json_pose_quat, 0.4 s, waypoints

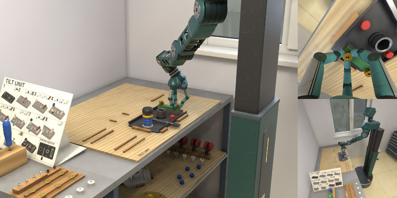R 396 -361 849, 0 0 -100, 97 24 0, 18, tips 0 -17 152, 15 9 152, -15 9 151. Base. Camera -611 1579 1629, 49 -81 -33, -86 -52 0
{"arm": {"position": [0.396, -0.361, 0.849], "rotation": [0.000, -0.618, -0.786, 0.001], "gripper": 0.018, "thumb": [0.000, -0.017, 0.152], "index": [0.015, 0.009, 0.152], "middle": [-0.015, 0.009, 0.151]}, "base": [0.000, 0.000, 0.000]}

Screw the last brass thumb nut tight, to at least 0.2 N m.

{"arm": {"position": [0.396, -0.359, 0.851], "rotation": [0.001, -0.612, -0.791, 0.000], "gripper": 0.021, "thumb": [0.000, -0.018, 0.152], "index": [0.016, 0.009, 0.152], "middle": [-0.016, 0.009, 0.151]}}
